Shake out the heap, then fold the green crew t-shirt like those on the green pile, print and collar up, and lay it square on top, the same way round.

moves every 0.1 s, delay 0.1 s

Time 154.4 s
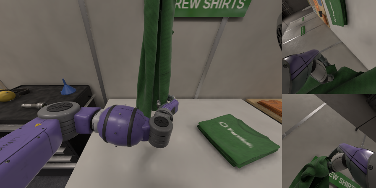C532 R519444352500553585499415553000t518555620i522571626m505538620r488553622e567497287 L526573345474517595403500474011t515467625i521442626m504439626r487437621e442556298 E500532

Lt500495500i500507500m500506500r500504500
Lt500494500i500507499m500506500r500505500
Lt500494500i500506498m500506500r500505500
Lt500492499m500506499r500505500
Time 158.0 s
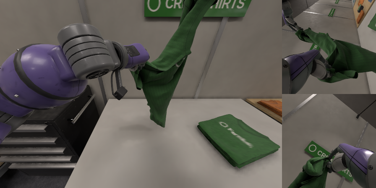C532 R556461354500564577500423564000t517555620i522571626m505538620r488553622e592512282 L494527341491561579422545457000t513458625i522450626m501449625r487453621e412541290 E500532

R512525500496500500500 L469465506493498487500
R509526499496500500500 L472464506493498487500
R506527499496500500500 L479464506493498487500e494484495
R504527499496500500500 L486465506494497487500
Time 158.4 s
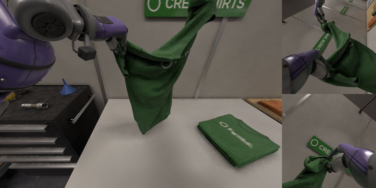C532 R561472354500568573499427568000t517555620i522571626m505538620r488553622e598519280 L480512343502570571434554449000t513458625i522450626m501449625r487453621e405537285 E500532

R502528498496500500500 L491465505494497487500
R499530498496500500500 L494466505493498488500
R497533497496500500500e511513492 L495464505493498487500
R496535496496500500500 L496464505493498487500
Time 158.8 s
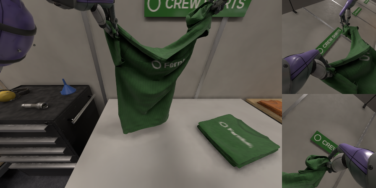C532 R561484353500572570500430572000t517555620i522571626m505538620r488553622e602526278 L476497345513576564446560441000t513458625i522450626m501449625r487453621e407529286 E500532

R494538495496500500500 L496463504493497487500
R493540495496500500500 L497463504494497487500
R491542495496500500500 L497465504494498487500
R489543494496499500500 L497465504494498487500
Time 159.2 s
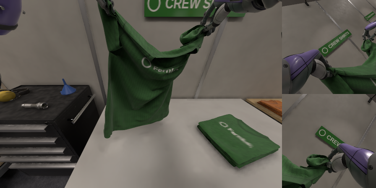C532 R559501351500575566500434575000t517555620i522571626m505538620r488553622e607533274 L475482347526578556460562432000t513458625i522450626m501449626r487453621e412521288 E500532

R487545493496499500500 L497464504494497487500
R485548492496500500500 L497463504493497487500
R483550492496500500500e502516495 L498464504493498487500
R482549492496500500500 L498465504494498487500
